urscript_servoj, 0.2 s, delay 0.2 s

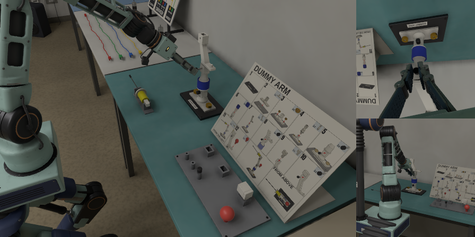R joints -42 19 -23 109 -53 21 62, 635 132 182, 70 -14 -70, -1 98 -21, 14. Torso joints 217. Base. Camera 203 -707 716, 32 70 -64, 91 -41 0
servoj([-0.7389, 0.3367, -0.4050, 1.9111, -0.9165, 0.3647, 1.0842])
rq_move(228)
set_torso([0.217])
set_base([0.000, 0.000, 0.0000])

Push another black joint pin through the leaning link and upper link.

servoj([-0.7022, 0.3631, -0.3815, 1.8702, -0.8819, 0.3639, 1.0425])
rq_move(240)
set_base([0.000, 0.000, 0.0001])
